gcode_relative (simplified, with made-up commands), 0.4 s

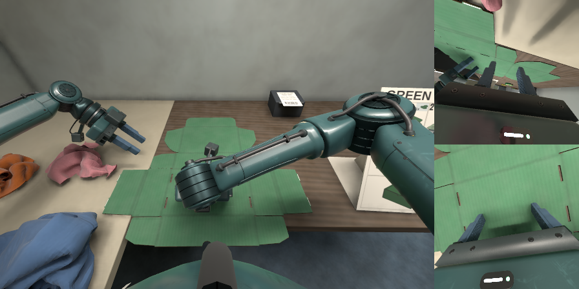R 391 31 18, 51 0 -86, 0 -100 0, 100. L 524 239 71, -3 -67 -74, 100 1 -6, 45. Base. Head 0 42. Camera 112 0 441, 74 0 -67, 0 -100 0

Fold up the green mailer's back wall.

T1 G91 G1 X0.0 Y0.0 Z0.0 A0.0 B0.0 C0.0 S100.0
T2 G91 G1 X19.6 Y-41.7 Z-5.1 A-17.1 B1.8 C0.6 S45.3
